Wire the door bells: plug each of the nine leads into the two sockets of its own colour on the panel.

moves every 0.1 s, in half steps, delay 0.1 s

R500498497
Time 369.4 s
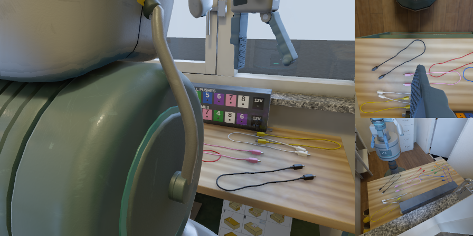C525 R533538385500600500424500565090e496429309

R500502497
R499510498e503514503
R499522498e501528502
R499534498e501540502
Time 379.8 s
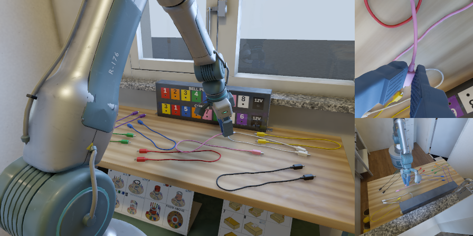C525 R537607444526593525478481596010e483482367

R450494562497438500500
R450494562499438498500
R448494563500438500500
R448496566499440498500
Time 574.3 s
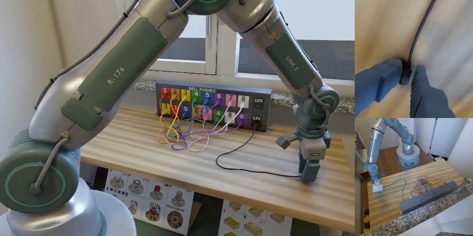C525 R587619398518597519519478596017e505495364

R497512500
hold
hold
R499504498500500500483
hold
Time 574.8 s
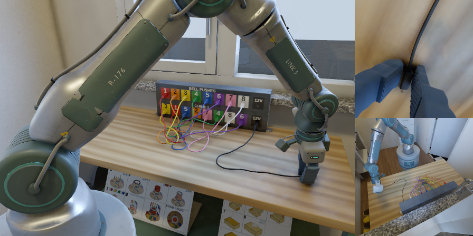C525 R587621398518597519519477596017e506496364

hold
hold
hold
hold
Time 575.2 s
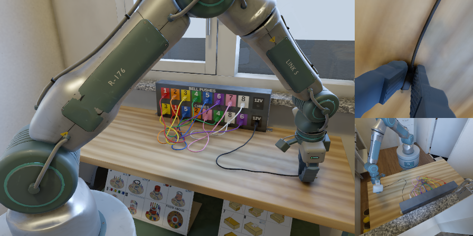C525 R587621398517597520519477596011e506496364

R499498498
R499488498
R497470500
R496454501
R497458500
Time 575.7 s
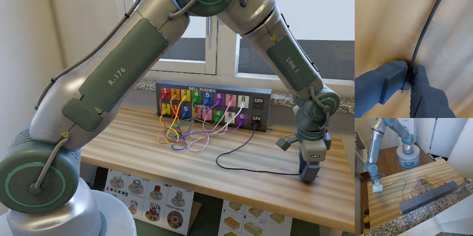C525 R587620398517597519519477596011e505495364

hold
hold
R497498500
hold
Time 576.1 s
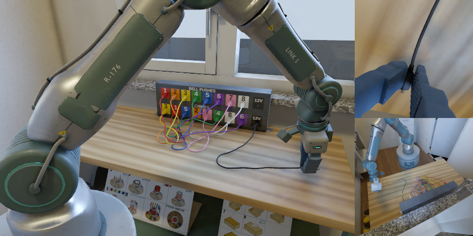C525 R587614398517597519519477596011e503493363

R493484511500498500500
R486462530500494500500
R475444557497480500500
R462438583497460500500
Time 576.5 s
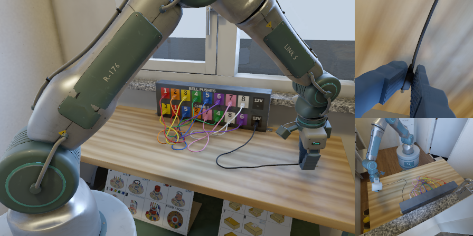C525 R587612400517597520518477596011e501491364

R458440594497444500500
R458446594497436500500
R460450587497434500500
R462454583496434501500
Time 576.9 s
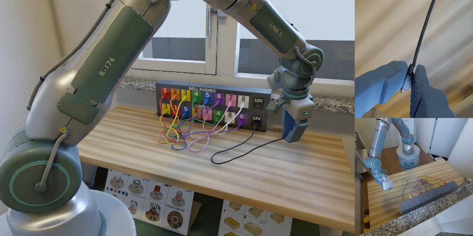C525 R579599419510597522481481596011e496489370

R462454580497434500500
R462458583497432500500
R459464588499434498500
R457476595499436498500
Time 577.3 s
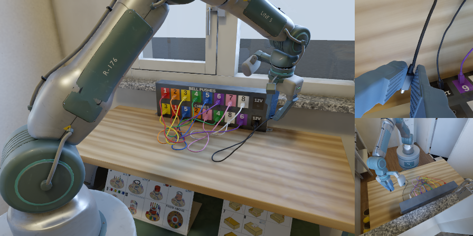C525 R572591435501598521442483580011e495491377

R464500589499442498500
R479532572499454498500
R495548553500470497500
R507538541502484499500
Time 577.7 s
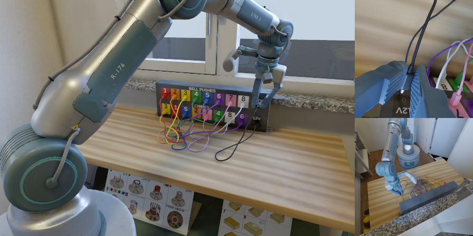C525 R565590455493598517411486544011e497499388

R509520526502494499500
hold
hold
hold
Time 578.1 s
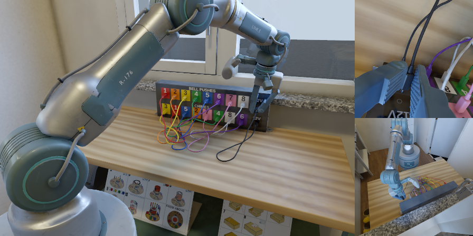C525 R566596462492598517408486537011e500505393

hold
R501498507500498500500
R503498516
R504498517
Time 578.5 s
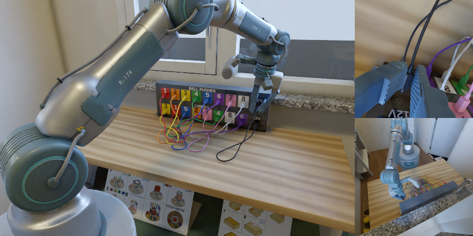C525 R566596462492598517408486537011e500505393

R502498512
R502496509
R501498507
R501498507
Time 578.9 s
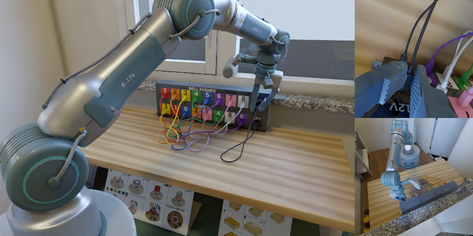C525 R567596465492598517408486536011e501508395

R499498506
hold
hold
R499496506
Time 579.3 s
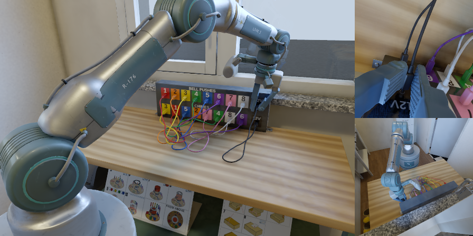C525 R568596466492598517408486537011e501509396

R503496510
R504498515
R507498518
R505498519
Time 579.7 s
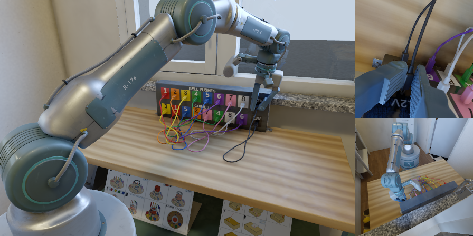C525 R568596467491598517408486537011e502511397

R505498519
hold
hold
hold
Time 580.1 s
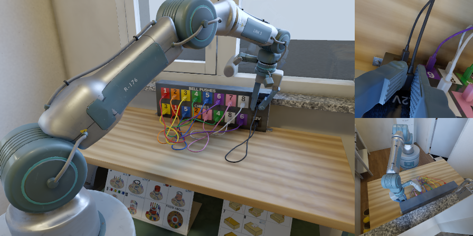C525 R569596468491598516408486537011e503513398

R499498506
R496498498
hold
R495498497
hold
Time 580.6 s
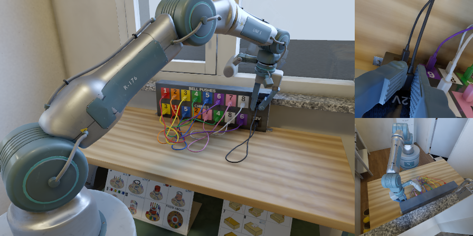C525 R569596468492598517408486537011e502511397

hold
R496498498500498500510
hold
hold
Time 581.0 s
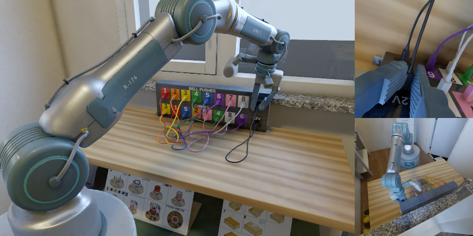C525 R569596468492598518408486537011e502511397

hold
R497492497
R495476491
R492456481500500500539
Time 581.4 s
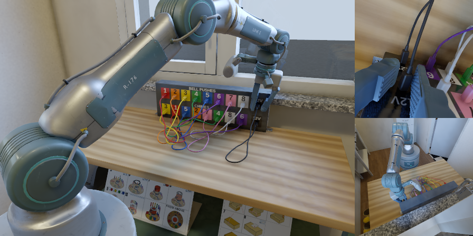C525 R568596468492598517408486536021e502510396

R481442458
R472438435
R463432417
R459430409500500500500
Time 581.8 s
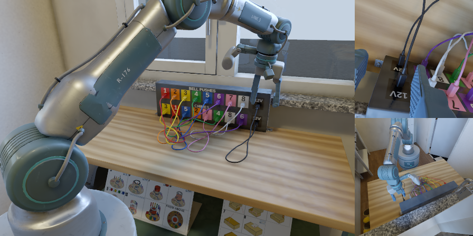C525 R566588462492598518408486536060e497500390

R457434413
R461440421
R467452434
R475462448
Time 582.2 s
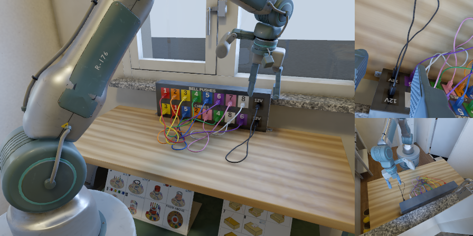C525 R557572442493598518408486536060e486484377

R486478470
R494490489
hold
R497498500
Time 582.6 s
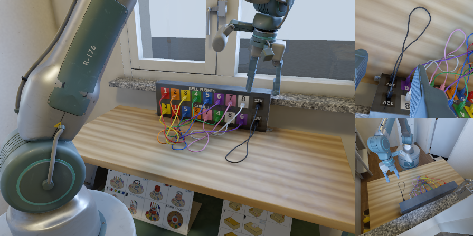C525 R554567435492598518408486536060e481480372

hold
hold
hold
hold
